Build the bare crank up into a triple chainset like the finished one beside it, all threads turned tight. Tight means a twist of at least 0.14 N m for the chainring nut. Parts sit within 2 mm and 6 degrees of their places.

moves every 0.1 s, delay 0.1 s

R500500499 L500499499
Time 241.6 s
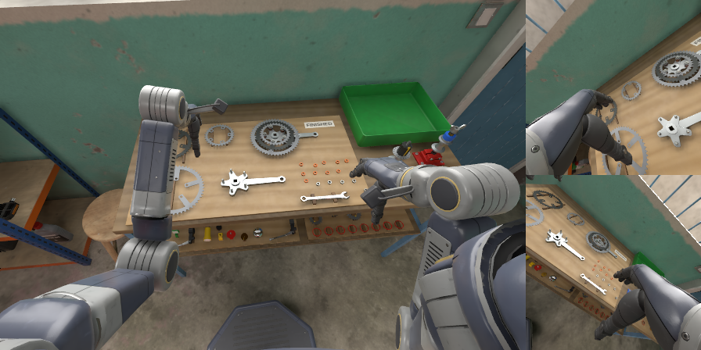C556 R556617317500600500486500599096t515488623i521606624m504606625r487607622l472604602e570628249 L453626370500600500514500401096t515512623i521394624m504394625r487393622l472396602e444619281

L499498499
L498495500501501499500
R499499498 L497489502503501498500e493497503
L495481504505502498500e487495506
L492474505506504497500e482493508
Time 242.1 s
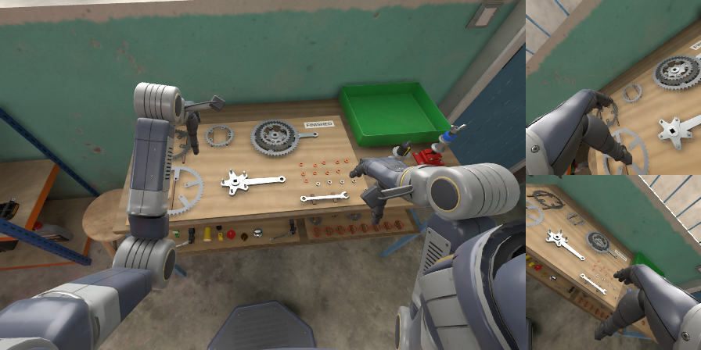C556 R556617317500600500486500599096t515488623i521606624m504606625r487607622l472604602e570629249 L452623371502600502513502401096t515512623i521394624m504394625r487393622l472396602e443618282

L490469504507505497500e478492509
L489464502508506498500e473490508
L488462499508507498500e468488507
L486462496508508499500e464486504
L485465491507509500500e460485501
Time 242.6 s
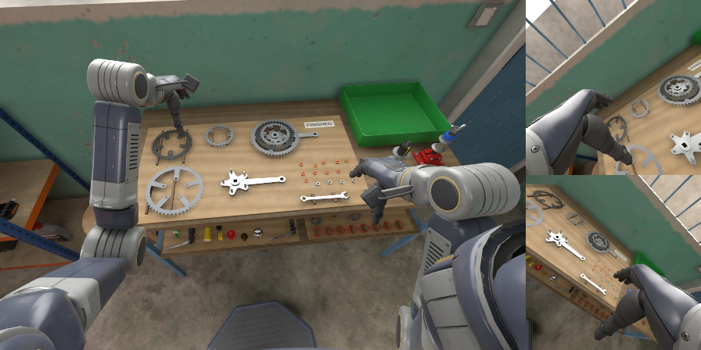C556 R556616317500600500486500599096t515488623i521606624m504606625r487607622l472604602e571628249 L447604373507598516502516401096t515512623i521394624m504394625r487393622l472396602e430613286

L485469486505510501500e457483497
L485476481503510503500e456482492
L486483477501510504500e456481487
L487490473499510504500e457481482
L487497470497510504500e459481478
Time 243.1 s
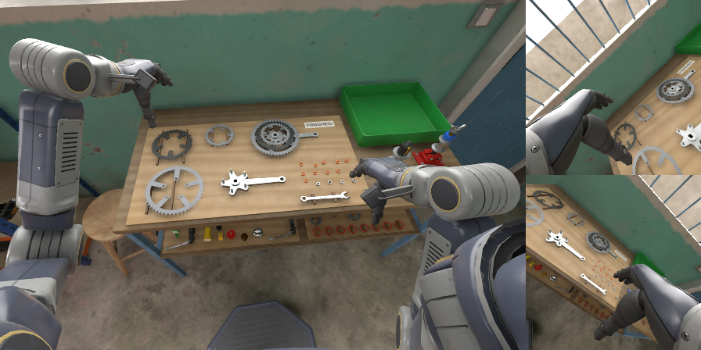C556 R556616317500600500486500599096t515488623i521606624m504606625r487607622l472604602e571628249 L439591364505598521482522404096t515512623i521394624m504394625r487393622l472396602e407604283

L488503468494509504500e463481476
L489507467493508503500e468481475
L490510468492507503500e472483474
L491511469492505502500e478485476
L492511473492504501500e483487479
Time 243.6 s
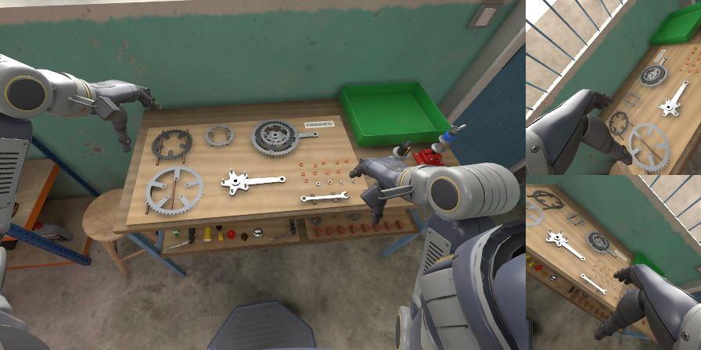C555 R556617317500600500486500599096t515488623i521606624m504606625r487607622l472604602e571628249 L432595347501600510467509406096t515512623i521394624m504394625r487393622l472396602e387594270

L494509478493503501500e487489484
L496506483495502500500e491492488
L498504490497501500500e495495493
L500501496
hold
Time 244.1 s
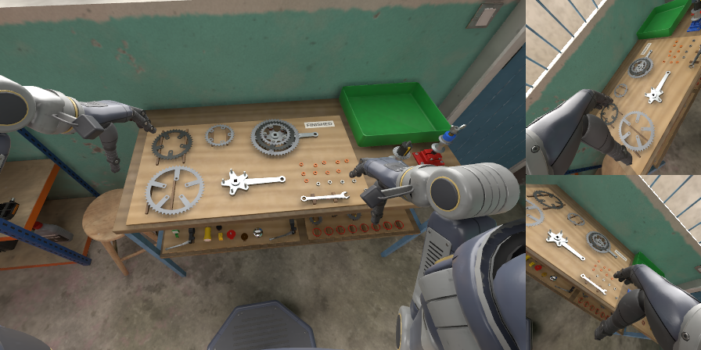C555 R556616317500600500486500599096t515488623i521606624m504606625r487607622l472604602e571628250 L429599338500600500463500407096t515512623i521394624m504394625r487393622l472396602e381589261

R501500499
hold
hold
hold
L501499498
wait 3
B502502499
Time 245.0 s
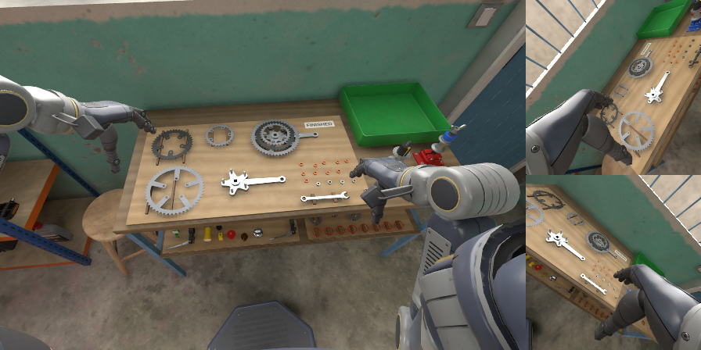C555 R556617317500600500486500599096t515488623i521606624m504606625r487607622l472604602e571628249 L430599338500600500463500407096t515512623i521394624m504394625r487393622l472396602e380589261

B509509497
B519519495
B530528492
B537535489
B541539488
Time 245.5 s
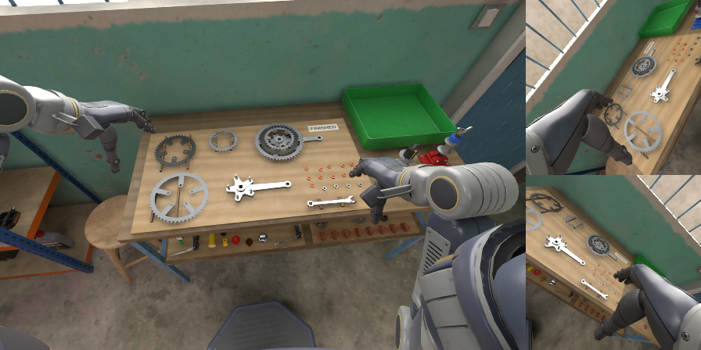C555 R555617318500600500486500599096t515488623i521606624m504606625r487607622l472604602e571629250 L429598338499600501463500407096t515512623i521394624m504394625r487393622l472396602e381589260

B542540488
L502498498 B540538489
B534532490
B526524492
B516515495
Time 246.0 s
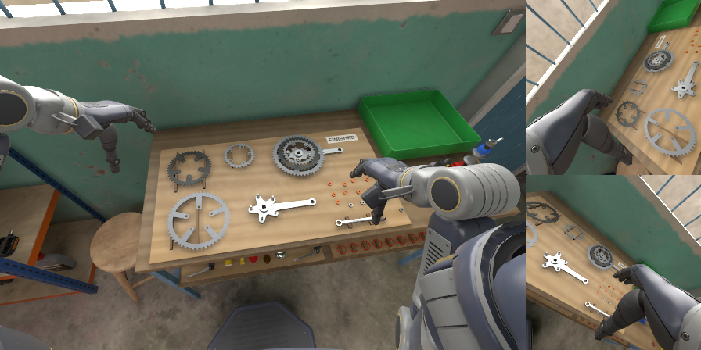C556 R556616316500600500486501599096t515488623i521606624m504606625r487607622l472604602e574628247 L430599337500600500463500407096t515512623i521394624m504394625r487393622l472396602e383589258

hold
hold
hold
hold
hold
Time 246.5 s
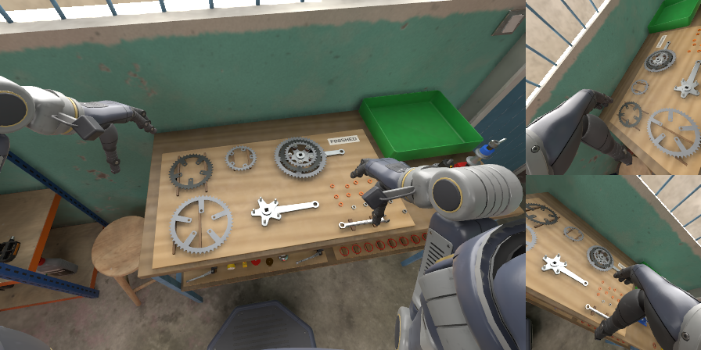C555 R556616317500600500486500599096t515488623i521606624m504606625r487607622l472604602e569629250 L430598337500600501463500407096t515512623i521394624m504394625r487393622l472396602e379589262

hold
hold
hold
hold
hold
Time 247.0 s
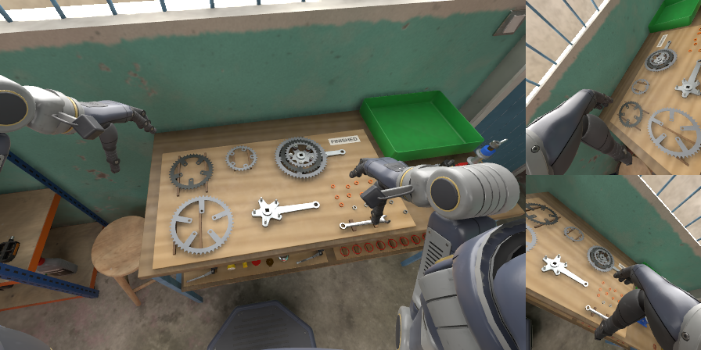C556 R556617317500600500486500599096t515488623i521606624m504606625r487607622l472604602e571628249 L430599337500600500463500407096t515512623i521394624m504394625r487393622l472396602e381589261

hold
L500501500
Re510500504 L500503500e500503501
Re516501507 L500505499e500505501
Re518501509 L501506498e500507501
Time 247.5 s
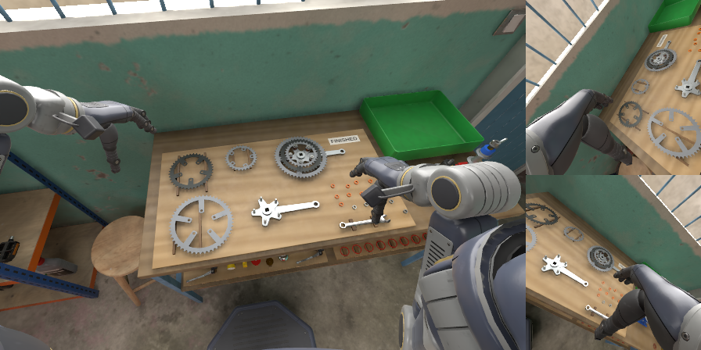C555 R556616317500600500486500599096t515488623i521606624m504606625r487607622l472604602e572628250 L430599338500600500463500407096t515512623i521394624m504394625r487393622l472396602e381589261

Re519501511 L501507498e500508501
R501499499e521501513 L501510499e500510501
R500499499e523501516 L500512499e500512501
Re523501518 L500513499e500514501
Re523500520 L500514499e500515501
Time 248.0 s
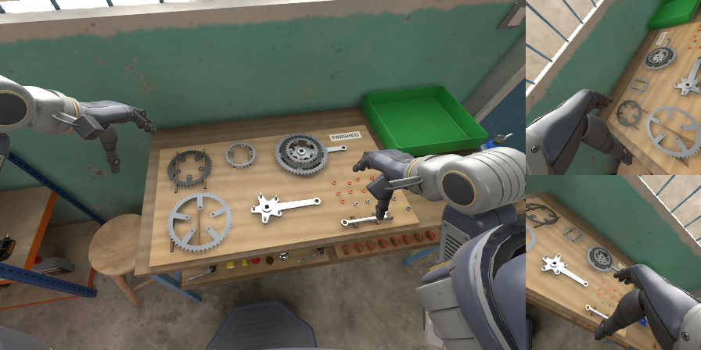C555 R556610317500600500486500599096t515488623i521606624m504606625r487607622l472604602e583623256 L430599338500600500463500407096t515512623i521394624m504394625r487393622l472396602e380588261

Re524499521 L501516499e500517501
R501499499e527496521 L501518499e500518501
Re531491519 L500518499e500519501
Re531488517 L500519499e500520501
Re527488516 L500520499e500520501
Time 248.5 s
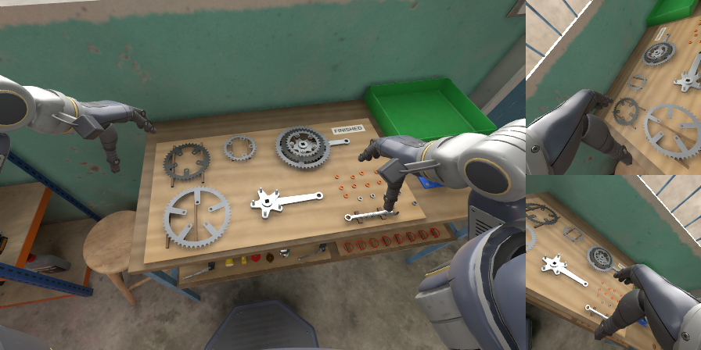C556 R556600317500600500486500599096t515488623i521606624m504606625r487607622l472604602e597611266 L430599338500600500463500407096t515512623i521394624m504394625r487393622l472396602e380588261

Re523489515 L500521499e500521500
Re520489514 L500521498e500521500
Re517490512 L500522498e501522500
Re514491511 L500522499e501522500
Re512491510 L500521499e501521500
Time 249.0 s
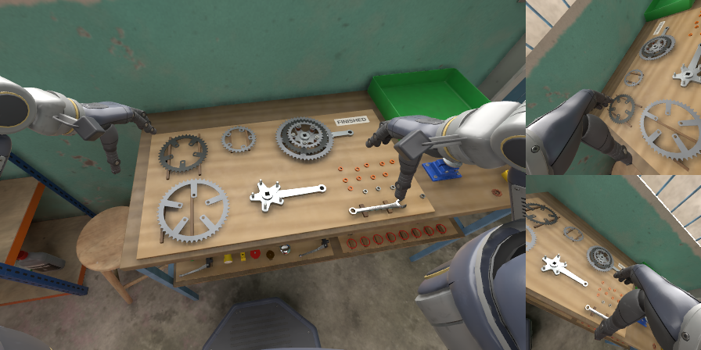C556 R556588317500600500486500599096t515488623i521606624m504606625r487607622l472604602e610593274 L430599338500600500463500407096t515512623i521394624m504394625r487393622l472396602e380588260

Re510492509 L500521499e500521500
Re509493508 L500521499e500521500
Re507494507 L500520499e500521501
Re506495506 L500519499e500520501
Re505496505 L500518499e500519501
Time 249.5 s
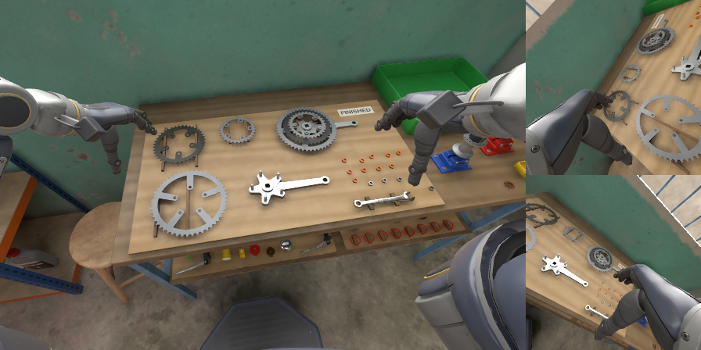C556 R556576317500600500486500599096t515488623i521606624m504606625r487607622l472604602e616578279 L430600338500600500463500407096t515512623i521394624m504394625r487393622l472396602e381589260

Re504497505 L500518499e500518501
Re503498504 L500516499e500518502
Re502499503 L500515499e500516502
Re501499502 L500513499e500514501
R500500499e501500501 L500512499e500512501
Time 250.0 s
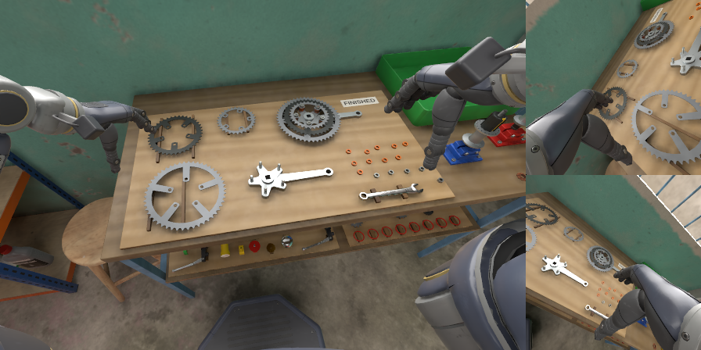C556 R556566317500600500486500599096t515488623i521606624m504606625r487607622l472604602e618566281 L430599338500600500463500407096t515512623i521394624m504394625r487393622l472396602e380588261

Re501500501 L500510498e500511501
R500501498 L500508499e500508501
L500506499e500506500
R500500499 L500505499e500505500
hold
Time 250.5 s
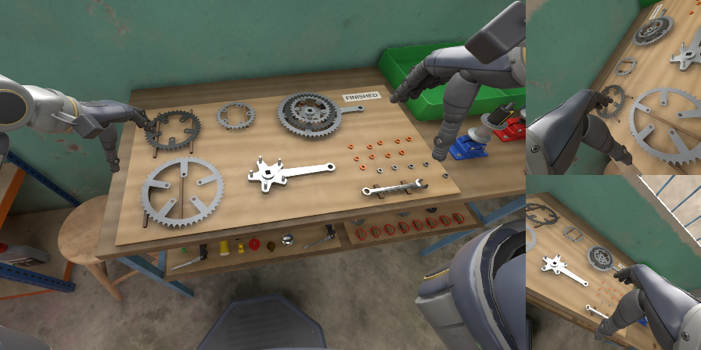C556 R556561317500600500486500599096t515488623i521606624m504606625r487607622l472604602e618560281 L430598338500600500463500407096t515512623i521394624m504394625r487393622l472396602e380588261

hold
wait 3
Li499500500m500513500r500505501
Li496500500m500539491r500528499l501515506
Li495500500m501557468r501560478l505546502
Li495500500m502548453r502560452l507564478
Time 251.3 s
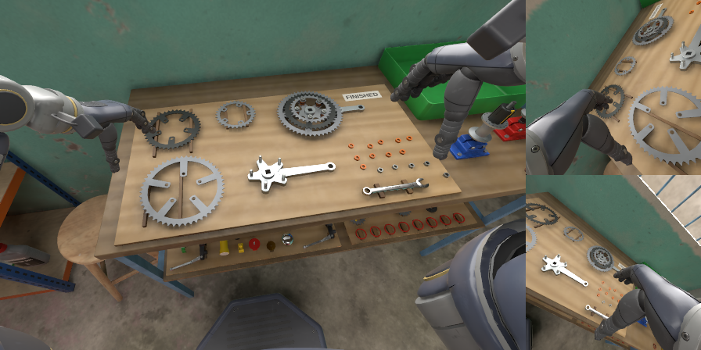C556 R556561317500600500486500599096t515488623i521606624m504606625r487607622l472604602e618560281 L430598338500600500463500407095t515512623i520394624m504409625r487401623l472398604e380589261

Lm502525459r504536447l506549454
Ll503521458
Lm501501492l500500478
Lm500500498l500499493
Lr500500499l500499497
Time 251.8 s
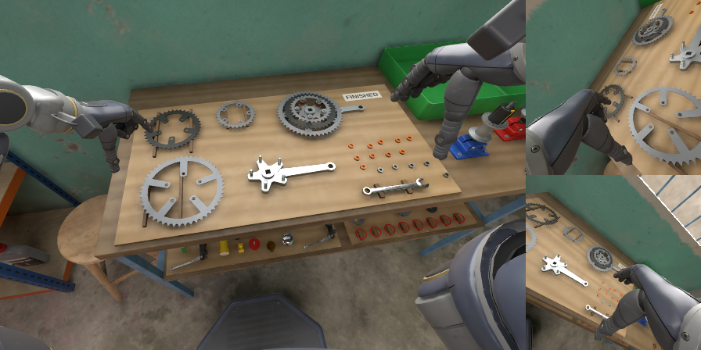C556 R556561317500600500486500599096t515488623i521606624m504606625r487607622l472604602e618560281 L430598338500600500463500407071t515512623i515395624m506457575r490460567l478461563e380589261

Ll501500497
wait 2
Ri499500500m500491500r500498500
Ri497500500m500470494r500475500l501490505
Ri495500500m501447474r501445484l504460505
Ri495500500m502448453r502440459l507437484
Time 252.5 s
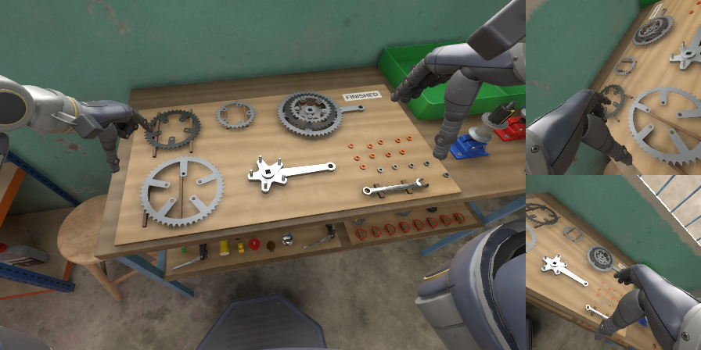C556 R556561317500600500486500599096t515488623i520606624m504595625r487601622l472603603e618560281 L430598338500600500463500407072t515512623i515395624m506457574r490460566l479461560e380589261

Rm502468456r503460446l506447458
Rr501486460l503474456
Rr501498482l501496471
hold
Rr500500498
